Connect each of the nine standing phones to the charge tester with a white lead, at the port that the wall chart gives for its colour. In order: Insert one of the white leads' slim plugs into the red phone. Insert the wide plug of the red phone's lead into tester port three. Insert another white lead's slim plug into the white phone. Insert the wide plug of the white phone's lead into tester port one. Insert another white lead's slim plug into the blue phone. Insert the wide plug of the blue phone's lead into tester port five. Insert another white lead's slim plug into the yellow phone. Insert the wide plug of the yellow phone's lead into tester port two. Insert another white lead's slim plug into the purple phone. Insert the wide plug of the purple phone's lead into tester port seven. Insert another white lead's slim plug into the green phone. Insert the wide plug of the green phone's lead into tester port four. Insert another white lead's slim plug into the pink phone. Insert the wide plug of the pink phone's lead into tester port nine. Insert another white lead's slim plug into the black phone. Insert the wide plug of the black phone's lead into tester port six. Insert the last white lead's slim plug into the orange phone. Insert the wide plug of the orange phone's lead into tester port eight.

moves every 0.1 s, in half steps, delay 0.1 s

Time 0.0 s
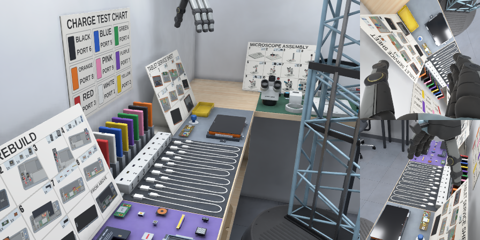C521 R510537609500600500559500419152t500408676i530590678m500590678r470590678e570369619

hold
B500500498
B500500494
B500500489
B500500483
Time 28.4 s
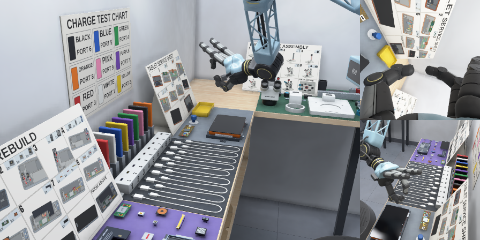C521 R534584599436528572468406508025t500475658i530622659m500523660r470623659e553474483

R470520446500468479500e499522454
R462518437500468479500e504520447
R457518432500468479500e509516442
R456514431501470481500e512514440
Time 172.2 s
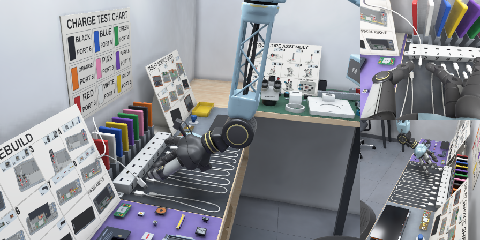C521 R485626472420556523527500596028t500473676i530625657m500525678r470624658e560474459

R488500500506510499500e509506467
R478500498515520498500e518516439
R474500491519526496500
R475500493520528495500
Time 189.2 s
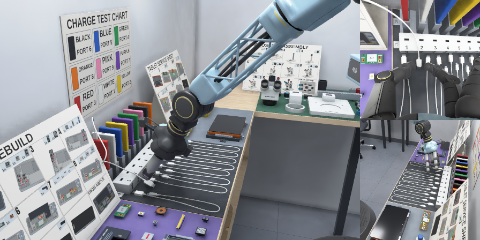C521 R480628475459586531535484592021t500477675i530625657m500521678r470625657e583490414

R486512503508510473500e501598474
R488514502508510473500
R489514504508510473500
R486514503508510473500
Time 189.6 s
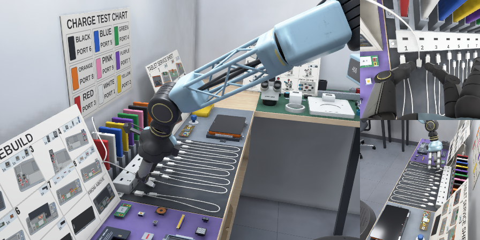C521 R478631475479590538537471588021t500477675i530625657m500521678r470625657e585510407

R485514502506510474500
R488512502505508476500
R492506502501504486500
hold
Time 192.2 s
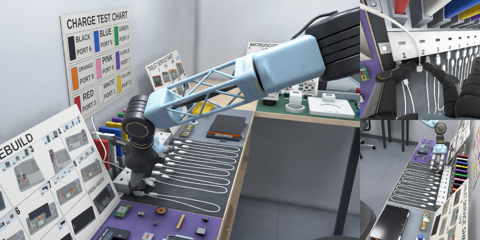C521 R475637477496588547539458582015t500480675i530625657m500518678r470625657e578527412

Rt500499500m500499500
Rt500506498i500498502m500490496r500498502
Rt500506498i500494505m500490496r500494505
Rt500505498m500492497
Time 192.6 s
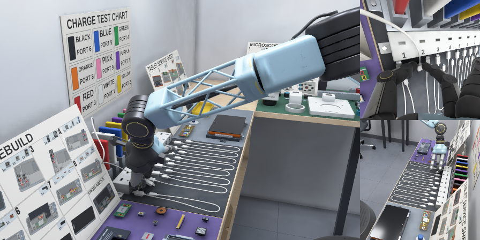C521 R475637477496588547539458582009t500482675i530625657m500514678r470624657e578527412

R500502500t500503499m500497499r500496503
Ri500496503m500499500r500497503
hold
R501500502
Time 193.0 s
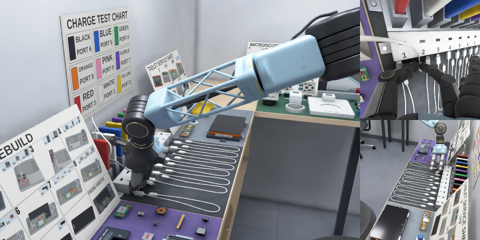C521 R475637477496588547539458582000t500486674i530619662m500508676r470619662e578527412

Rt500501500r500501499
Rr500502498
Rm500498500
R500498500t500502500r500499500
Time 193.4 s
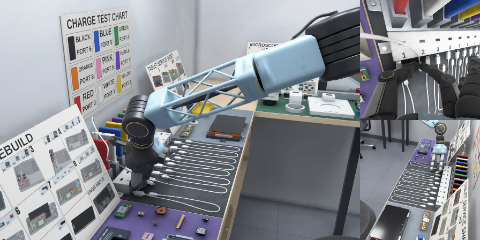C521 R475637477496588547539458582000t500486674i530617663m500508676r470618663e578527412

R500494500r500498502
R501488502
R504478500t500502500m500497499
R506472499t500503499m500496498r500501499
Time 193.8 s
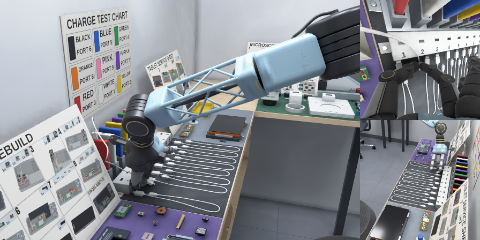C521 R475636477496588547539458582000t500487674i530617664m500508676r470618663e578526412

Rt500499501i500508493m500502502r500507493
R501496502t500502501m500499502
hold
Rt500504501
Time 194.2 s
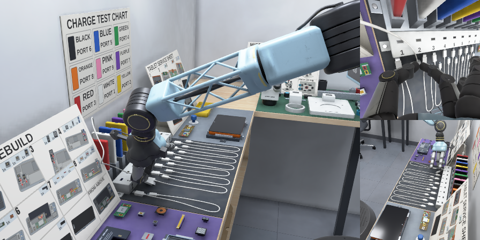C521 R476632477496588547539458582000t500486675i530622659m500509678r470618662e579523411

Rt500501500m500497499r500506495
Rt500511495i500497503m500482491r500503497
Rt500505497i500493506m500490496r500493505
Rt500503499i500493506m500495498r500492506
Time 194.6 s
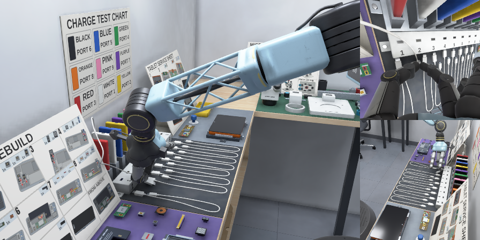C521 R476632477496588547539458582000t500488676i530624657m500507678r470622660e579523411

Rt500502499i500494504
R500498500t500498499i500499501m500502499r500501499
Rt500491500i500505496m500510500r500507494
Rt500487500i500507495m500515500r500510492
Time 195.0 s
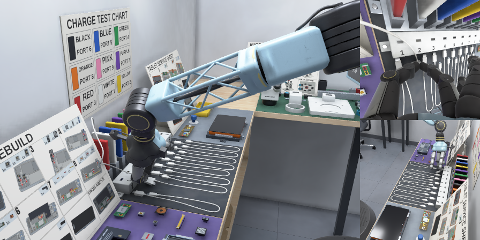C521 R476632477496588547539458582000t500487676i530617663m500508678r470614665e579523411

R500498500i500506495m500514501
R500496500
Rt500497500m500503500
R501496502
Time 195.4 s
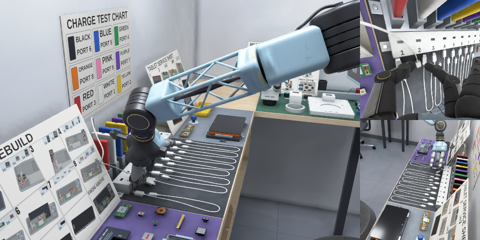C521 R476632477496588547539458582023t500476676i530624658m500522678r470624657e579523411

hold
hold
hold
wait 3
R501502502494490501500t500502500m500498500
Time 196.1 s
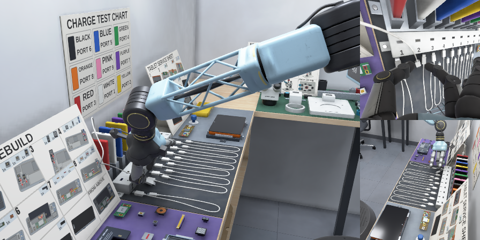C521 R476631477496588547539458582024t500475676i530625657m500522678r470624657e579522411

R502504503487480501500t500503499i500499501m500495499r500499501
R503502505484478500500t500501500i500501500m500499500r500500499
R503504505485478502500t500503499i500499501m500496499r500499500
R502504503485476502500t500501500i500500499m500501500r500501499
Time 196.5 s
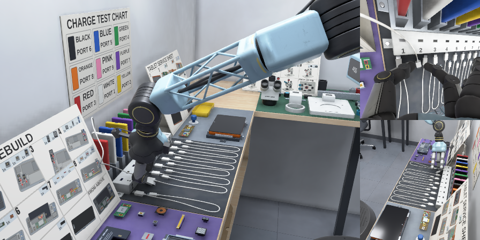C521 R476632477491591539530465589020t500477675i530625657m500519678r470624658e578515413

R503504505482476501500
R502504508482478501500i500504496
R502504508484478500500i500505496
R504504502484476500500e473440554
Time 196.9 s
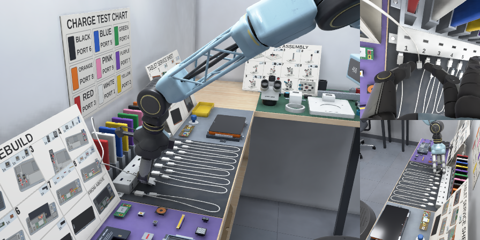C521 R476633478484595526514476596019t500477675i530620661m500520678r470625656e573501420

R502504503485478502500
R500502504489488501500i500501499
R501498502496496500500
hold
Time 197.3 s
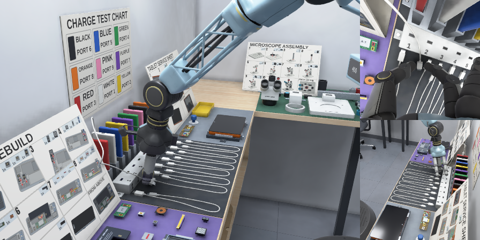C521 R477634479480597514499485599020t500477675i530625657m500520678r470625657e568491431

hold
R498500501
hold
R500500500
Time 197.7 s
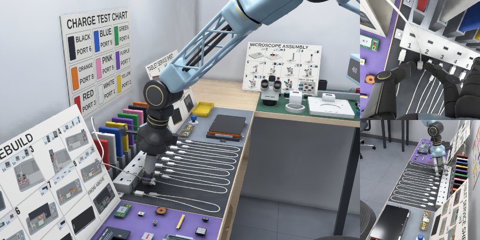C521 R477634478481597514499486599020t500477675i530625657m500520678r470625657e568490431

hold
R501502502
R499508503499500503500
R498516505498500505500
R498516504
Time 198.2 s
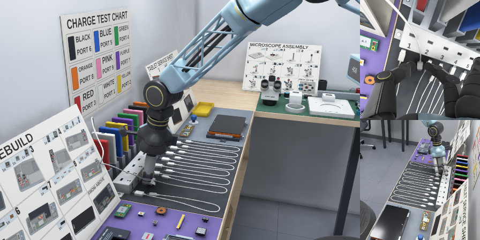C521 R477635479480597514499486599020t500477675i530625657m500520678r470625657e568490432

R499512503
R498508501
R499508503
hold
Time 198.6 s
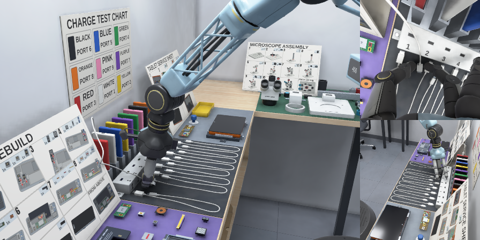C521 R476637479478597513499486599020t500477675i530625657m500520678r470625657e567491433

R500502500498500501500
hold
hold
hold
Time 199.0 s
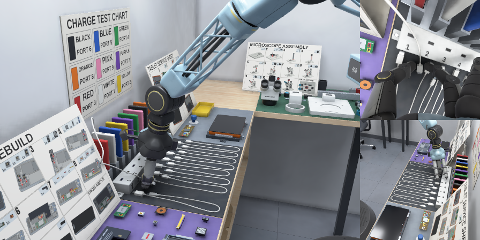C521 R476638479478597513500487599020t500477675i530625657m500520678r470625657e566491434

R500498500t500501500m500499500
Rt500504500m500496500
hold
Rt500504500m500496500
Rt500501500m500499500
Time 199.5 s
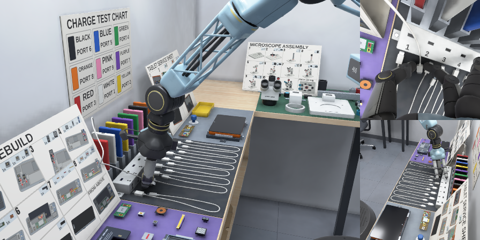C521 R476638479478597513500487599015t500480675i530625657m500518678r470625657e566491434

Rt500506498i500498502m500489496r500497503
Rt500513494i500494505m500478490r500493506
Rt500519491i500493506m500470485r500493506
Ri500492506r500492506
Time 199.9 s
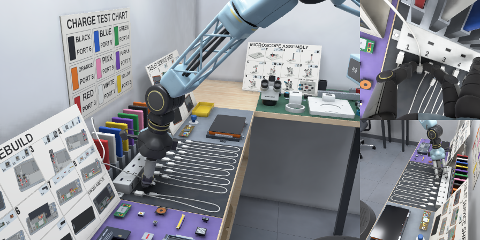C521 R476638479478597513500487599011t500481675i530623658m500516677r470623659e566491434

Rt500519492i500492506m500471486r500492506
Ri500492506r500492506
Ri500492505r500492505
Ri500492505r500492505
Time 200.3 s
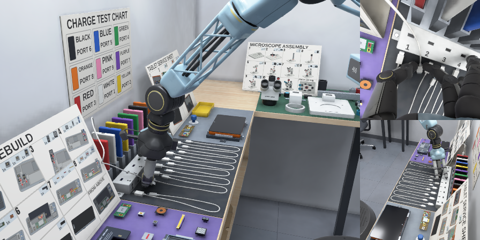C521 R476638479478597513500487599010t500483674i530613666m500515677r470613666e566491434

Ri500492505m500471485r500492505
Ri500492505r500492505
Ri500492505r500492504
R500498500
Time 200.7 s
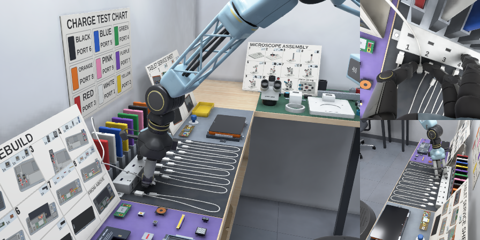C521 R476638479478597513500487599010t500483674i530604672m500516677r470604672e566491434

R500494500
R502488499i500498501r500496502
R504480500
R506474499
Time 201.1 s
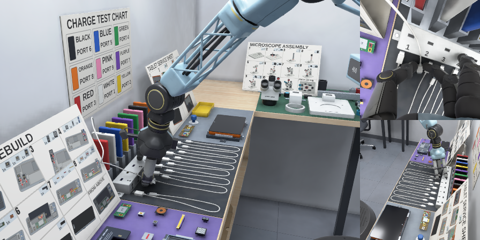C521 R476637479478597513500487599010t500483674i530599675m500516677r470597675e566490434

R504480500e510492490
Re506502490
R500500500
hold
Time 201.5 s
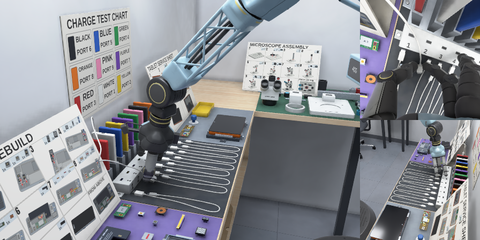C521 R477633479478597513500487599010t500483674i530599675m500516677r470595677e568488432

hold
hold
R507472501502504515500t500521491i500499500m500466482e521464500
R515448503501506527500t500522490m500465481e533420514
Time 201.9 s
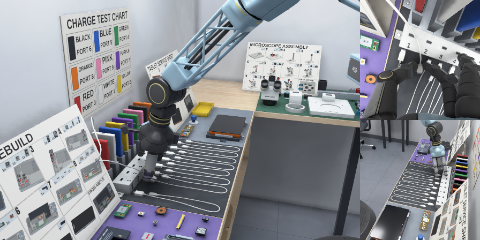C521 R477633479477596513500487599010t500483674i530599675m500516677r470595677e568488432

R515454503502504524500i500499500
R507480505502502512500i500497501m500464480
R501496502501502506500
R503492501500502504500i500497501
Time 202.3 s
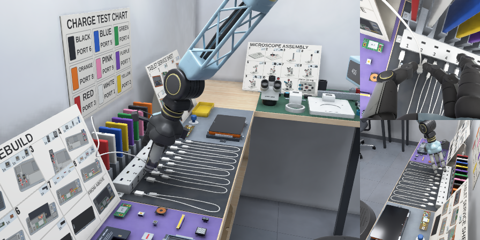C521 R479625480464592515505486599009t500483674i530597676m500515677r470595677e573475436

R503490505501500506500
R507498508500500504500
R510510510499502503500e477470566
R512516509499502503500e466464595
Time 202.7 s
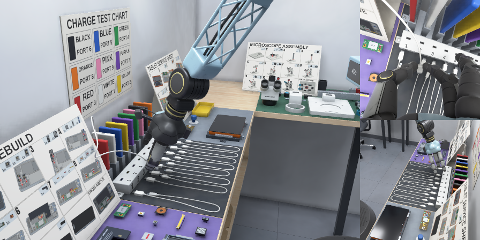C521 R480624481460590515506486599009t500483674i530594676m500515677r470595677e572470441

R509512508500502504500
R505496502498502505500e472462617
R500478496499500507500e481458621
R493466499500500509500e489462614
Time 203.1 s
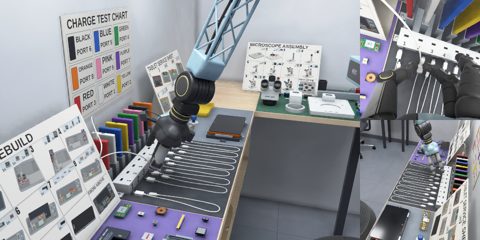C521 R481625481457589517508486599009t500483674i530594676m500515677r470595677e565463462

R496470505501502513500e491474597
R500480509501502518500e491486581
R501484511500502521500e492494567
R502486515500504525500
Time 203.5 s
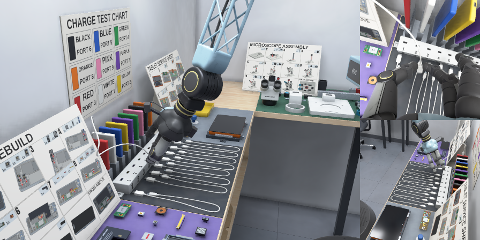C521 R481619483448583519511485598009t500483674i530594676m500515677r470595677e563457482

R499488519502506531500
R494492522502506536500
R488496520502504536500
R484500521502504536500
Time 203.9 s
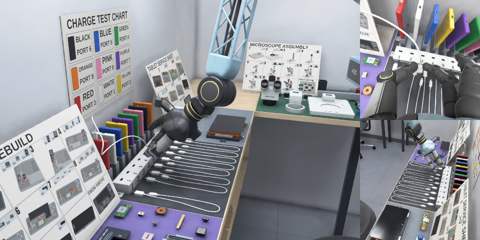C521 R480616487431569522518487597009t500483674i530594676m500515677r470595677e561459493

R477504520503506537500
R471506518503506537500
R466506517503506537500
R461506517503506537500
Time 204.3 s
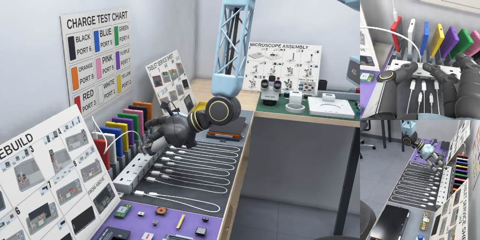C521 R474616491417549526525491596009t500483674i530594676m500515677r470595677e554469496

R458508515503506537500
R467508512502506529500
hold
hold
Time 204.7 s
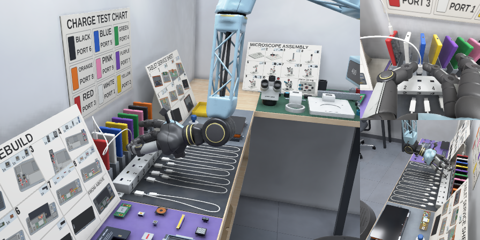C521 R466616494409530530530496595009t500483674i530594676m500515677r470595677e548483494

R501500502501500502500
hold
hold
Ri500508496r500509495
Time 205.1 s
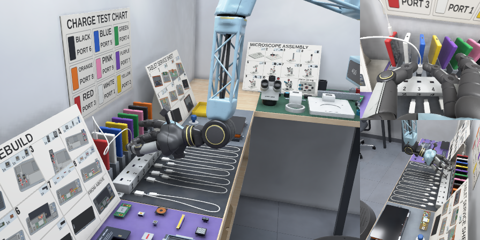C521 R466616494409529530530496595009t500483674i530594676m500515677r470595677e548485494

Ri500515492r500515492
Ri500515492r500515492
Ri500514491r500514491
Ri500514490r500514490
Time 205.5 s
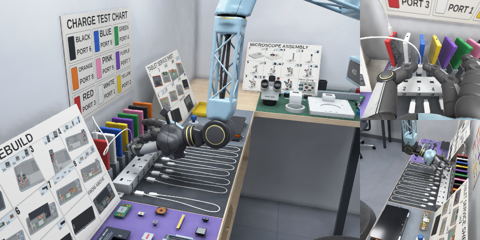C521 R466616494409528530530496595009t500483674i530608669m500515677r470609669e548485494

Ri500514490r500513490
Rr500512490
Ri500507494
hold
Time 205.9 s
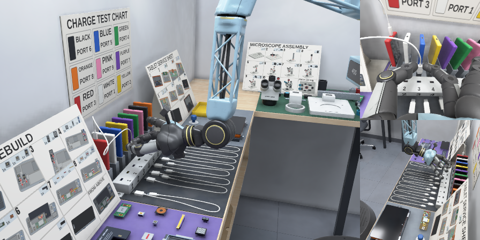C521 R466616494409528530530496595009t500483674i530624658m500515677r470624658e548485494

hold
R501518502502502499500
R501536502502504499500
R501544502499506498500
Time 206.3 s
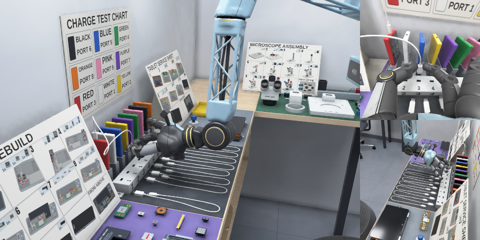C521 R466619494410529531531495595009t500483674i530622659m500515677r470626655e547486494

R501538502499506498500
R501524502
hold
hold
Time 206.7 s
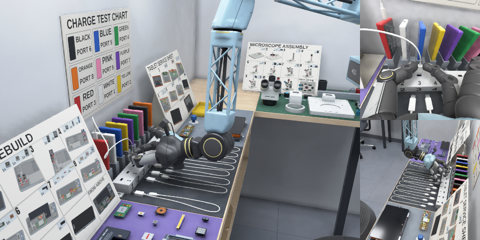C521 R466626494411529534534495594009t500483674i530622659m500515677r470626655e545493493

hold
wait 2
R502502499
R502506499
hold
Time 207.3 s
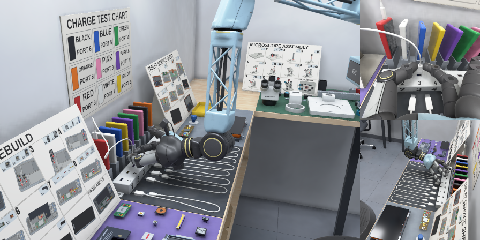C521 R466626494411530534534495594009t500483674i530622659m500515677r470626655e545493493

R500502500
hold
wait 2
R502500499
R503502501
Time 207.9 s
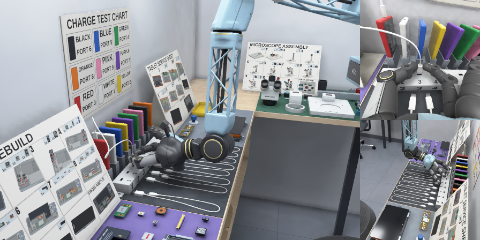C521 R466627494411530534534495594009t500483674i530622659m500515677r470626655e545494493

R503504501
R498504501
R497504502
R497504502
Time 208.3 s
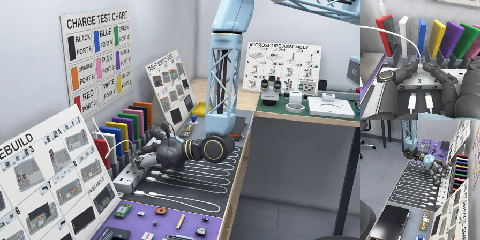C521 R466627494411530534534495594009t500483674i530622659m500515677r470626655e545495492

hold
hold
R500502500
R500504500
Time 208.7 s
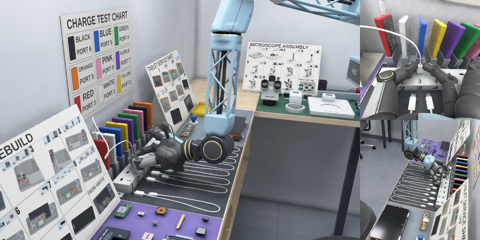C521 R466628494411530534534495594009t500483674i530622659m500515677r470626655e545495493

hold
R500504500
R500506500
hold
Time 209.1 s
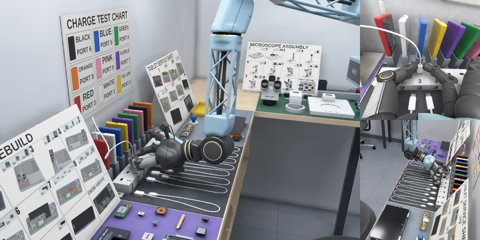C521 R466628494411529534534495594009t500483674i530622659m500515677r470626655e545496493

R500506500
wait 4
R502510499498500497500
R502512499498500492500
R501514502497500490500
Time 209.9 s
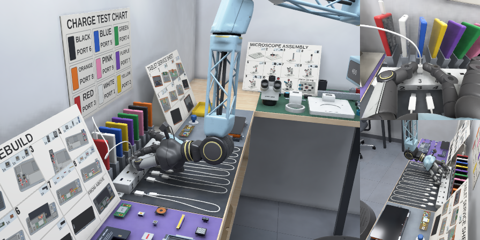C521 R466628494411530534534495594009t500483674i530622659m500516677r470626655e544496493

R500514500497500490500
R500514500497500490500
R500516500498500492500
R500510500499500494500
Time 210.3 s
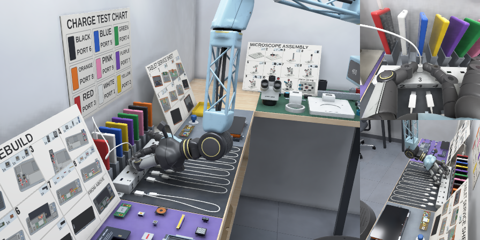C521 R466630494413536534534495594009t500483674i530622659m500516677r470626655e545494494

hold
hold
R500504500
R500498500
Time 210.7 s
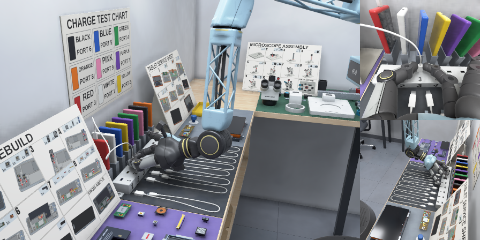C521 R466630494414537534534494594009t500483674i530622659m500516677r470626655e545493494

hold
hold
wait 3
Rt500492503i500505495m500507500
Rt500489504
